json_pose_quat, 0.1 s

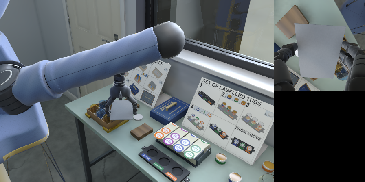R 567 -122 110, 1 -1 -100, -84 54 -1, 120, tips 0 -73 177, 15 70 179, -15 70 178. Base. Camera 37 -1097 931, 46 71 -53, 84 -55 -1
{"arm": {"position": [0.567, -0.122, 0.110], "rotation": [0.003, -0.482, 0.876, -0.006], "gripper": 0.120, "thumb": [0.000, -0.073, 0.177], "index": [0.015, 0.070, 0.179], "middle": [-0.015, 0.070, 0.178]}, "base": [0.000, 0.000, 0.000]}

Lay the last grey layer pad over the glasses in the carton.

{"arm": {"position": [0.560, -0.101, 0.112], "rotation": [0.002, -0.553, 0.834, -0.003], "gripper": 0.106, "thumb": [0.000, -0.064, 0.178], "index": [0.015, 0.062, 0.180], "middle": [-0.015, 0.061, 0.179]}}
